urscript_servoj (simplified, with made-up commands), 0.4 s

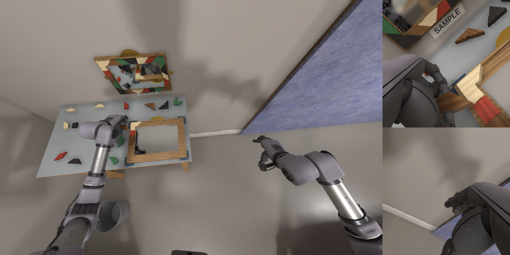R joints -7 56 128 -141 72 -148, 396 -305 139, 0 0 -100, 100 0 0, 96, tips 15 -12 123, 26 105 124, 5 106 125, -16 106 122, -40 102 103. L joints 6 28 100 24 -68 7, 518 422 55, 0 0 -100, -100 -3 0, 13, tips 15 -26 108, 22 -63 110, 5 -45 62, -12 -42 56, -28 -40 51. Torso joints 529. Base. Head 4 65. Camera 220 4 759, 42 3 -91, 7 -100 0
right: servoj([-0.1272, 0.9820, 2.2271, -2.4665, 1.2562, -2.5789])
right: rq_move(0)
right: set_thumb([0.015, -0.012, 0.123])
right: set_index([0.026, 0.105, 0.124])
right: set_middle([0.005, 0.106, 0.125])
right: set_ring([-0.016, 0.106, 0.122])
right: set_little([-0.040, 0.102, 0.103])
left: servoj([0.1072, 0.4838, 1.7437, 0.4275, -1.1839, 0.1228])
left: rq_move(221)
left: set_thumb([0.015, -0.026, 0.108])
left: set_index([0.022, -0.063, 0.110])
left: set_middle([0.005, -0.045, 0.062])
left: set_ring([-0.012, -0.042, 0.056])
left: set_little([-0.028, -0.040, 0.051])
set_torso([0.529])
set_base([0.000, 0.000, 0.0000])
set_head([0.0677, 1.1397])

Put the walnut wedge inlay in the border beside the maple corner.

right: servoj([-0.1283, 0.9802, 2.2274, -2.4660, 1.2548, -2.5787])
left: servoj([0.2692, 0.0765, 1.5713, -0.1521, -1.2403, 0.3667])
left: rq_move(255)
left: set_thumb([0.017, -0.038, 0.104])
left: set_index([0.021, -0.051, 0.104])
left: set_ring([-0.012, -0.043, 0.055])
left: set_little([-0.027, -0.040, 0.051])
